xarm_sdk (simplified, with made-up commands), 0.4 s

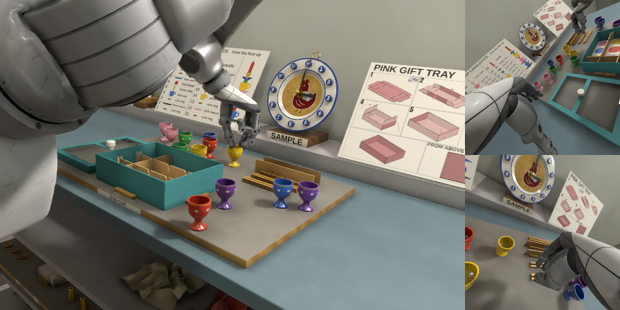R 639 -164 114, 1 -2 -100, 68 -74 3, 11, tips 16 37 135, 25 65 135, 7 64 135, -11 43 71. L 666 331 180, 0 0 -100, -68 73 0, 104, tips 9 10 133, 25 -112 135, 6 -113 135, -11 -113 131. Camera -190 -458 349, 90 33 -29, 36 -93 7
right.set_servo_cartesian([639.2, -164.1, 113.6, 178.5, 0.4, 42.6])
right.set_gripper_position(94)
right.move_thumb(16.2, 36.8, 134.6)
right.move_index(25.3, 64.6, 135.4)
right.move_middle(7.1, 64.4, 135.2)
right.move_ring(-10.7, 43.5, 71.0)
left.set_servo_cartesian([666.1, 331.1, 179.7, 179.9, -0.3, -137.1])
left.set_gripper_position(850)
left.move_thumb(8.8, 9.9, 133.1)
left.move_index(24.9, -112.4, 134.9)
left.move_middle(6.5, -112.6, 135.3)
left.move_ring(-11.3, -113.2, 131.3)

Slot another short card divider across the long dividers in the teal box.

right.set_servo_cartesian([670.6, -225.7, 108.4, 179.7, 0.2, 59.6])
right.set_gripper_position(96)
right.move_thumb(16.3, 36.9, 134.7)
right.move_index(25.3, 63.9, 135.5)
right.move_middle(7.1, 64.3, 135.2)
right.move_ring(-10.7, 43.4, 70.4)
left.set_servo_cartesian([666.1, 331.3, 179.7, 179.9, -0.3, -137.0])
